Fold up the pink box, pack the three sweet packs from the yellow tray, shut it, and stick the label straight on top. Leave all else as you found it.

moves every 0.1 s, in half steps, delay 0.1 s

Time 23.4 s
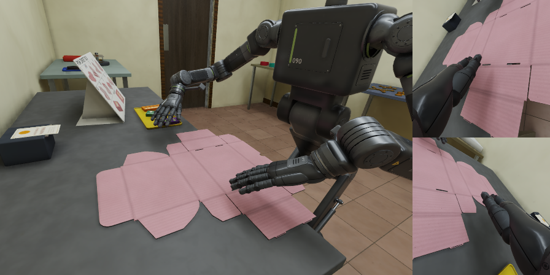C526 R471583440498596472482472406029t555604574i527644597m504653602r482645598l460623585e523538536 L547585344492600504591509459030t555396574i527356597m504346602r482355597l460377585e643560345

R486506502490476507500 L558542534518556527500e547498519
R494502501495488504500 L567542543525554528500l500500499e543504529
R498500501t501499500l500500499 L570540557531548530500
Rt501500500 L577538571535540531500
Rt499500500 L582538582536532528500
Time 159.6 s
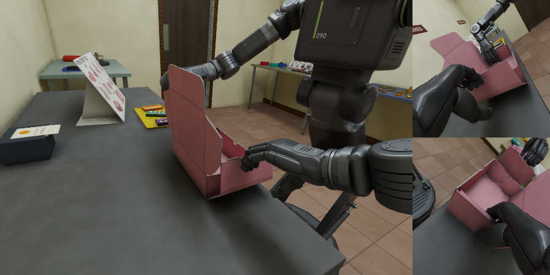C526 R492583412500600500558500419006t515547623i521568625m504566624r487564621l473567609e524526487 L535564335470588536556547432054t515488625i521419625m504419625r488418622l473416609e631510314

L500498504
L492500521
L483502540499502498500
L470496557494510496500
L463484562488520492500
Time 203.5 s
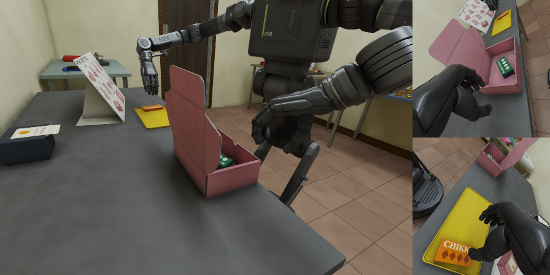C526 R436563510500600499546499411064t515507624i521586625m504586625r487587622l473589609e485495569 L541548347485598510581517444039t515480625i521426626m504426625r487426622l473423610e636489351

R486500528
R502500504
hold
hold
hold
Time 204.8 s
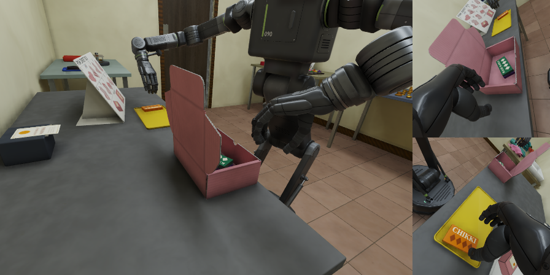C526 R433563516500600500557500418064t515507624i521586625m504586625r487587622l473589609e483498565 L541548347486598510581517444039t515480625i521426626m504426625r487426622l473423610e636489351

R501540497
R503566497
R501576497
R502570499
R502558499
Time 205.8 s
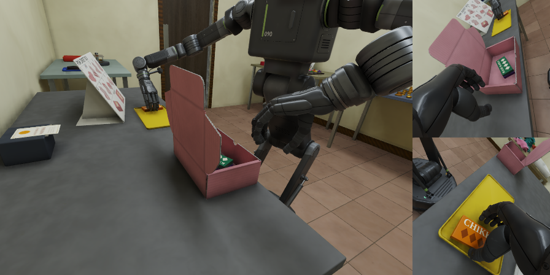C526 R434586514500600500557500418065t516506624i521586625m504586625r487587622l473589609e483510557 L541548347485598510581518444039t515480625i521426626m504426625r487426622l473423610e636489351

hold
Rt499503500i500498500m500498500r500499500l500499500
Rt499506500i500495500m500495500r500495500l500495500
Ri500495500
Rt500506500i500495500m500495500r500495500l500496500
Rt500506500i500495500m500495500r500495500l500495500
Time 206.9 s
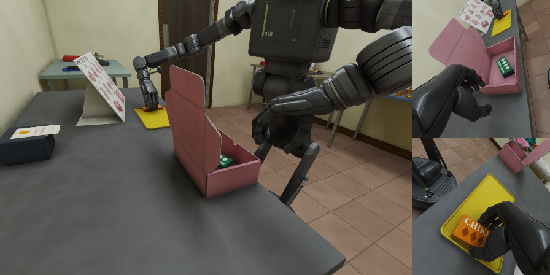C526 R434586514500600501557501418049t515511624i521575626m504575625r487574622l473577609e483510557 L541548347485598510581518444039t515480625i521426626m504426625r487426622l473423610e636489351

Rt500511499i500497499m500500499r500499500
Rt501515499i500495499m500498499r500498499
Rt500513499m500498500
Rt500513499i500494499m500496500l500498500
Rt500513499r501498500
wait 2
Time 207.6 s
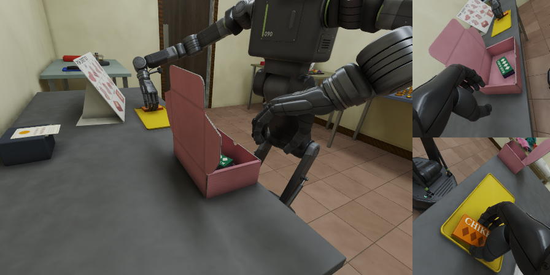C526 R434586514500600501557501418048t515512624i521575625m504575625r488574622l473572609e483510557 L541548347485598510581518444039t515480625i521426626m504426625r487426622l473423610e636489351

R498482505
R494458511
R492430512
R499414503
R513402485498506501500e506444545
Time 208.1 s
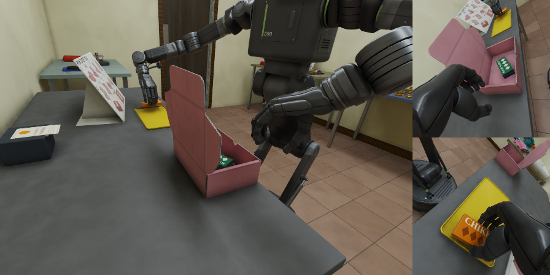C526 R433575516500600500557500418048t515512624i521575625m504575625r488574622l473571609e483505561 L541548347486598510581517444039t515480625i521426626m504426625r487426622l473423610e636489351

R529402466500514500500e511436550
R554428433500528500500
R577460406500542500500
R590484391497548499500
R589490389497550499500
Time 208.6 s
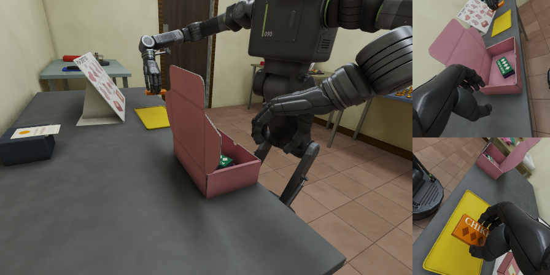C526 R444560502499600501538501407048t515512624i521575625m504575625r488574622l473571609e486493571 L541548347486598510581517444039t515480625i521426626m504426625r487426622l473423610e636489351

R586494391499550498500
R583494394500548500500
R583496394498548501500
R582494397498546501500e496564471
R585496394497550499500e503602451
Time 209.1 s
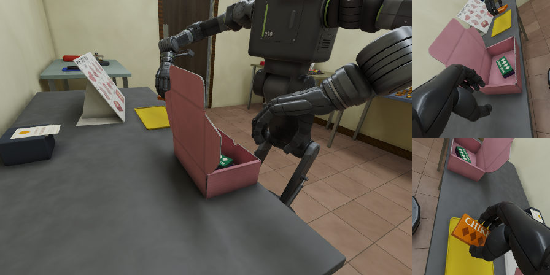C526 R467559473500600501495501400047t515512624i521575625m504575625r488574622l473571609e487497570 L541548347486598510581517444039t515480625i521426626m504426625r487426622l473423610e636489351

R586496391498552501500e508630427
R585496389498554501500e515642398
R586496386498552501500
R587496388500552500500
R587496388501550502500
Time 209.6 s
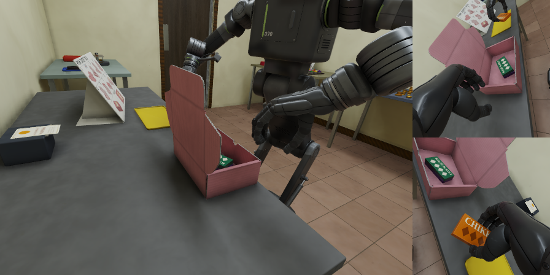C526 R489559445501600500453500412047t515512624i521575625m504575625r488574622l473571609e491530543 L541548347486598510581517444039t515480625i521426626m504426625r487426622l473423610e636489351

R566496417501538502500
R534496457
hold
hold
R498500505
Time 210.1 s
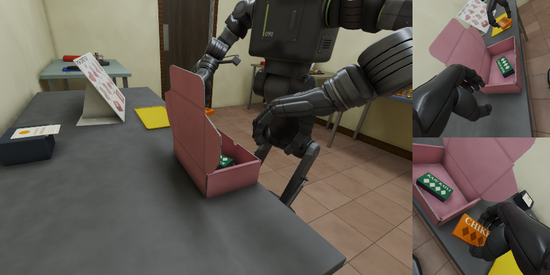C526 R497558434500600500438500421047t515513624i521575625m504575625r488574622l473571609e497540526 L541548347485598510581518444039t515480625i521426626m504426625r487426622l473423610e636489351

hold
hold
R509498474
R520500437
R532502399
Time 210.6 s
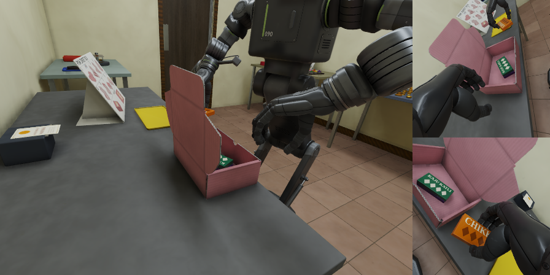C526 R498559431500600500439500421047t515513624i521575625m504575625r488574622l473571609e497540524 L541548347485598510581518444039t515480625i521426626m504426625r487426622l473423610e636489351

R539506379
R542512371
R542518371498500501500t499513499m500496499r500498499e533492381
R539534379e536488397
R534552393e540490415
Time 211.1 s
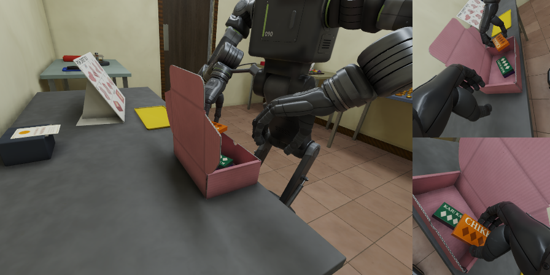C526 R508562401500600501439501421047t515512624i521575625m504575625r488574622l473571609e504542495 L541549346485598510581518444039t515480625i521426626m504426625r487426622l473423610e636489351

R527564421
R515560454
R505552482
R501542497
R499528503
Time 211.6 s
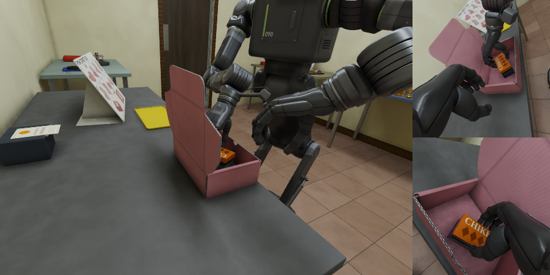C526 R513577386500600500439500421047t515512624i521575625m504575625r488574621l473571609e512541483 L541548347485598510581518444039t515480625i521426626m504426625r487426622l473423610e636489351

R500512504
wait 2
Rt499512499r500499500
Rt500506500i500497500m500498500
Rt501500500i500501500m500501500r501500500
Rt500499500r500501500l500501500
Rt500499500i500502500m500502500r500502500l500502500
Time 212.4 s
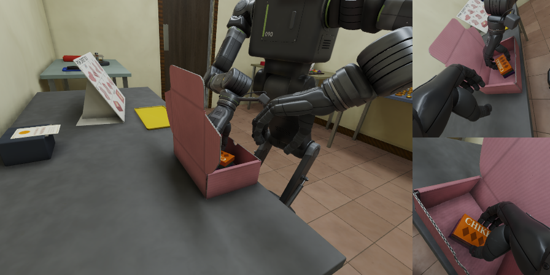C526 R513579386500600500439500421050t515511624i521576625m504576625r488575622l473571609e512541483 L541548347485598510581518444039t515480625i521426626m504426625r487426622l473423610e636489351

Rt500498500i500502500m500502500r500503500l500503500
Rt500497500i500503500m500503500r500504500l500504500
Rt500492500i500510500m500510500r500511500l500514500
Ri500511500m500512500r500512500l500517499
R501498502t500496500
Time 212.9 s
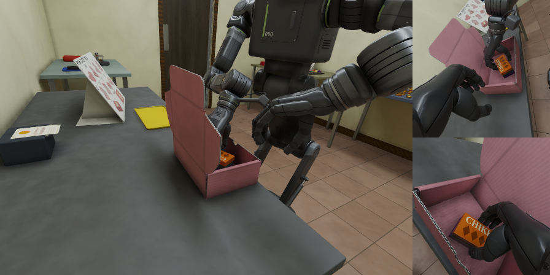C526 R513579386500600500439500421063t515505624i521584625m504584625r488584622l472583610e512542483 L541548347485598510581518444039t515480625i521426626m504426625r487426622l473423610e636489351

Ri500504500l500505499
hold
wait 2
Rt500501500
R501488502
R500470500
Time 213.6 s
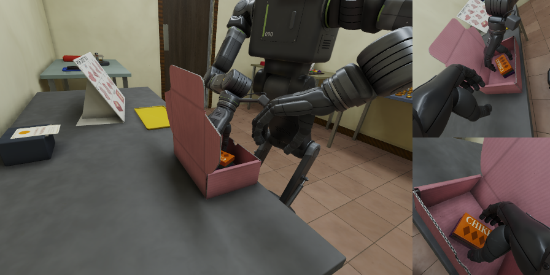C526 R513579386500600500439500421071t515504624i521590625m504590625r488590622l472592608e512541483 L541548347485598510581518444039t515480625i521426626m504426625r487426622l473423610e636489351

R499450507
R495434518
R487428545e471494519
R475430574e461498545
R468446601e459506570
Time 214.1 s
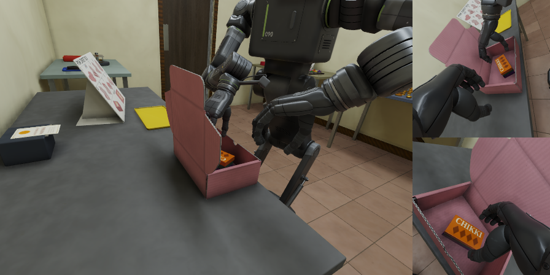C526 R511566391500600500439500421071t515504624i521590625m504590625r488590622l472592608e509540484 L541549347485598510581518444039t515480625i521426626m504426625r487426622l473423610e636489351

R463464616e463510590
R461478626e465508605
R461486626e469502614
R464492618e474496611
R467496606e480490605
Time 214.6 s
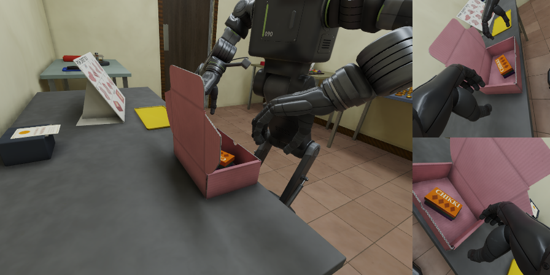C526 R502558420500600499439499421071t515504624i521590625m504590625r488590622l472592608e500542507 L541548347485598510581518444039t515480625i521426626m504426625r487426622l473423610e636489351

R477498573
R488498538
hold
hold
hold
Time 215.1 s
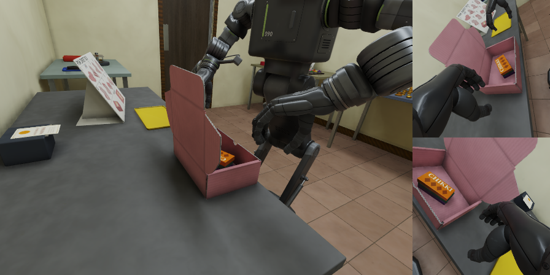C526 R498558432500600500439500421071t515504624i521590625m504590625r488590622l472592608e497540523 L541548347485598510581518444039t515480625i521426626m504426625r487426622l473423610e636489351

hold
hold
R498500505
R498500505
hold
R499498503
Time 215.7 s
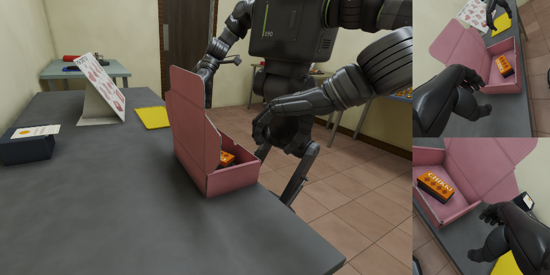C526 R498558432500600500439500421071t515504624i521590625m504590625r488590622l472592608e497540523 L541548347485598510581518444039t515480625i521426626m504426625r487426622l473423610e636489351

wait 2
B499503498
B498511493
B496524486
B494536480
B492547474
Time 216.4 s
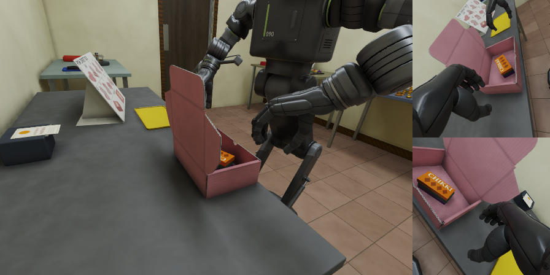C526 R500558431500600500437500423071t515504624i521590625m504590625r488590622l472592608e505540520 L541548345486599510579517442039t515480625i521426626m504426625r487426622l473423610e638489344

B491554470
B490556468
B490556468
B491553470
B492547474
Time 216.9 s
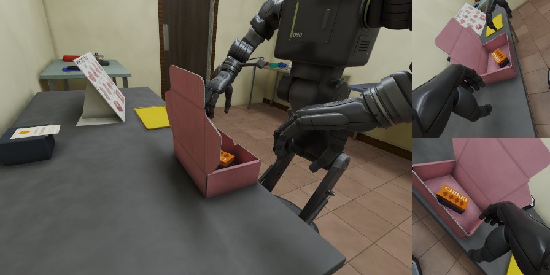C526 R518558419500600500429500430071t515504624i521590625m504590625r488590622l472592608e532540509 L549548329487598512573518434039t515480625i521426626m504426625r487426622l473423610e644489319

B494537479
B496526485
B498513492
hold
R496500506
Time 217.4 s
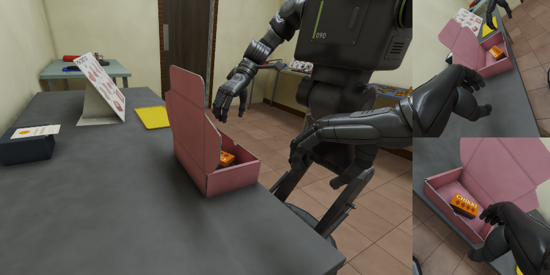C526 R526558413499600500425500434071t515504624i521590625m504590625r488590622l472592608e542540504 L552549321487598513569518430039t515480625i521426626m504426625r487426622l473423610e645489308

hold
hold
hold
hold
hold
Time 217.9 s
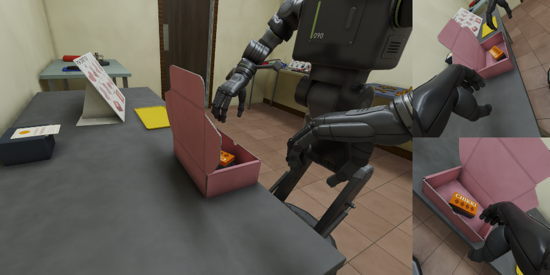C526 R525558414500600500425500434071t515504624i521590625m504590625r488590622l472592608e542540503 L551548322488598512569518430039t515480625i521426626m504426625r487426622l473423610e645489308

hold
hold
hold
R461500526493492488500 L500476511502482504500t500498500i500502500m500501500r500501500
R424502550485486476500 L499456518502464506500t500496500r500503500l500503500
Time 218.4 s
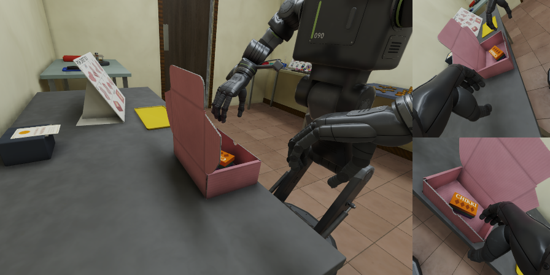C526 R525558413500600500425500434071t515504624i521590625m504590625r488590622l472592608e541539505 L551548322487598512569518430039t515480625i521426626m504426625r487426622l473423610e647488308

R393500570479482468500 L499440527503452507500t501491498i500505499m500503499
R392500573477482466500 L494440535503450507500t500498500i500502500m500501500
R386500569474484465500 L490442537503450507500t500502500m500502500
R389500561473486464500 L485444537503452507500i500499500
R393502551473488462500 L482446538506454508500m500501500
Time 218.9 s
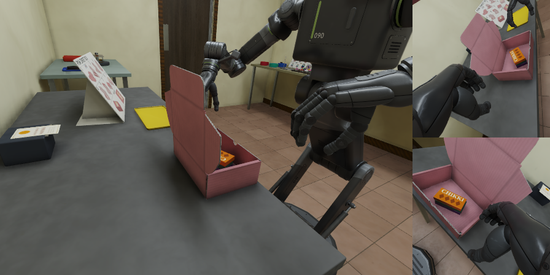C526 R501559429528595485437506423071t515504624i521590625m504590625r488590622l472592608e536526524 L549535328477597507590524463032t515476624i521429626m504428625r487429622l473426610e657481309

R405504541473490462500 L476450541506458508500
R417508525473494462500 L470452546503458507500
R426510506472498460500 L457450551501454508500
R436514488473504457500 L442448562500452511500
R446520482475512457500 L423448573501452513500e366558497
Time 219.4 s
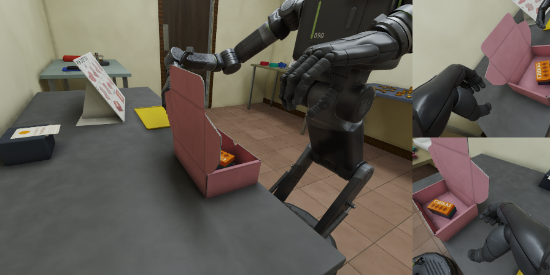C526 R480560435559574466444507418071t515504624i521590625m504590625r488590622l472592608e528525511 L542522340470595500595530499033t515478624i521429625m504429625r487429622l473426610e649483307

R457526477478520455500 L412450584501456513500e330562510
R468528477483526455500 L415458591500462511500e318552529
R477530477485530456500 L421466593498468510500e321534545
R487530475488534457500 L422472586497474508500
R495528474491536458500 L418478577496478506500
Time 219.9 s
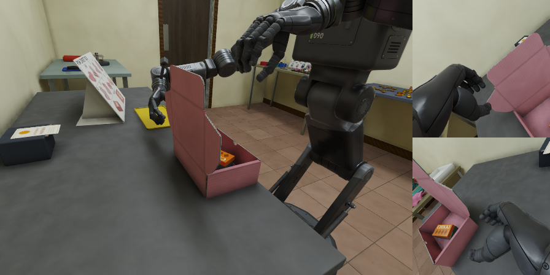C526 R471564428572543446435515426071t515504624i521590625m504590625r488590622l472592608e524525497 L522513358463592490588538527033t515478624i521429625m504429625r487429622l473426610e615494312

R504526468491536460500 L409482568498482505500
R505520472495530467500 L405486563497484503500
R505512482 L406488556497488503500e403490577
L426492545497492503500e429486561
L462496523497496503500
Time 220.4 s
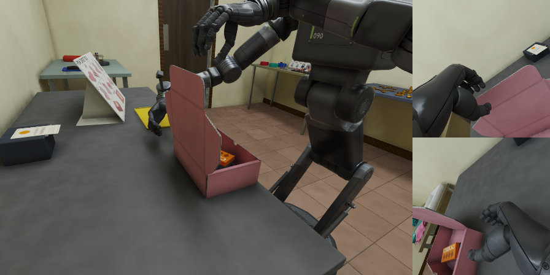C526 R471570421565519426425532442071t515504624i521590625m504590625r488590622l472592608e528531494 L498509376462591481581542540033t515478624i521429625m504429625r487429622l473426610e580494333

L491498504
L505498496
hold
hold
hold
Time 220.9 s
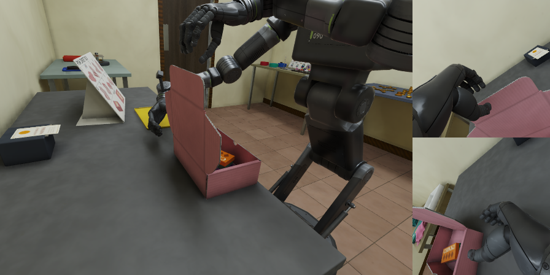C526 R471569421565519426425532442071t515504624i521590625m504590625r488590622l472592608e529531494 L495508377461590480580544541033t515478624i521429625m504429625r487429622l473426610e579494335

R504496498
R505496496
hold
hold
hold
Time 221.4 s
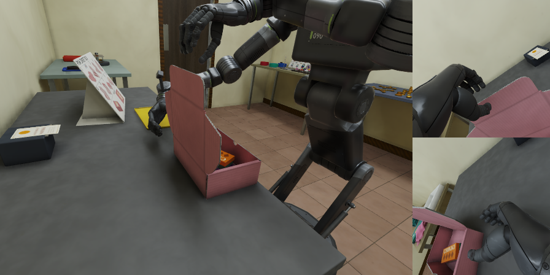C526 R471569421565519426425532442071t515504624i521590625m504590625r488590622l472592608e529531495 L494509378461590480580544540033t515478624i521429625m504429625r487429622l473426610e579494335

hold
Le501514506
Le502544519
Le503570532
L502498499e504578540
Le504576549
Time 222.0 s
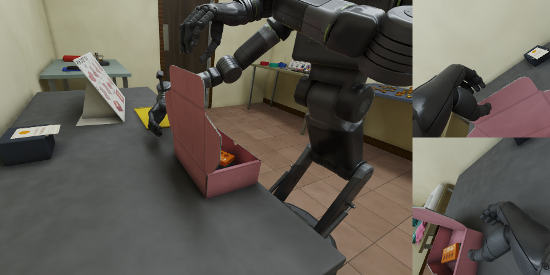C526 R471569421565519426425532442071t515504624i521590625m504590625r488590622l472592608e529531494 L494509378461590480580544540033t515478624i521429625m504429625r487429622l473426610e580505340

Le506574554
Le508572558
Le506558554
L504498498
hold
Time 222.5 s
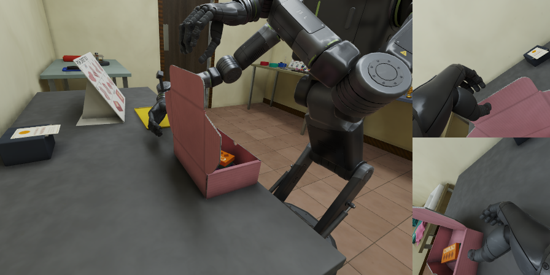C526 R471569421565519426425532442071t515504624i521590625m504590625r488590622l472592608e529531494 L494509378461590480580543540033t515478624i521429625m504429625r487429622l473426610e581519351

hold
R517500473 L499506498t500499500r500502500l500502500
R533504444 L495514498t500491499i500504500m500502500
R547508418 L490526498t500498500i500501500m500501500
R548506414 L488530497t501491498i500505499m500503499
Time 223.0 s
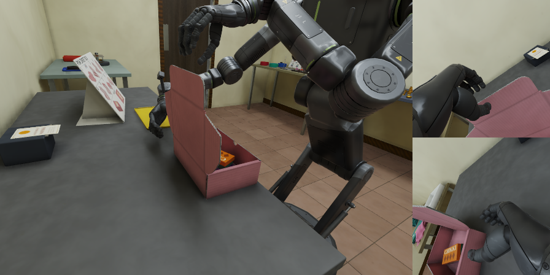C526 R475570414565519426425532442071t515504624i521590625m504590625r488590622l472592608e532534492 L493511377461590480580544540028t515473624i521431625m504430625r487430622l473427610e582521352

R545504424 L487534495t500503500i500499500m500501500
R542502440 L486532493501500502500t500504501
R539500464 L488532492498500505500i500498501
R535498480 L491530493497500508500
R523498492 L496518495
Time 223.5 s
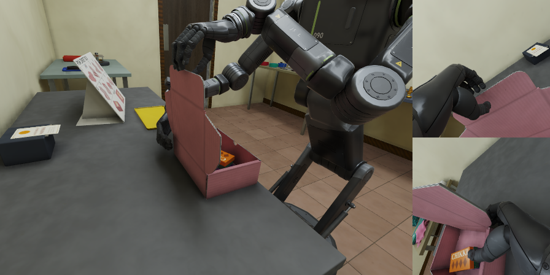C526 R485572399565519426425532442071t515504624i521590625m504590625r488590622l472592608e537539489 L489519376460589479580545540030t515476624i521430625m504431625r487430621l473428610e585524352

R510498498 L499506498
hold
hold
hold
hold
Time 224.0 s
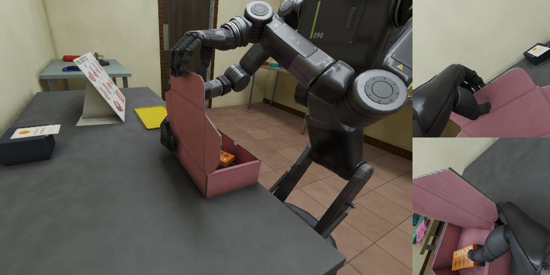C526 R486572398565519426425532442071t515504624i521590625m504590625r488590622l472592608e538539490 L489521376458588479579547540030t515476624i521431626m504431625r487430621l473428610e585525352

hold
L504496500
hold
L504496498
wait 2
Lt500494500i500506500m500505500r500505500l500505500
hold
Lt500494500i500506500m500505500r500505500l500505500
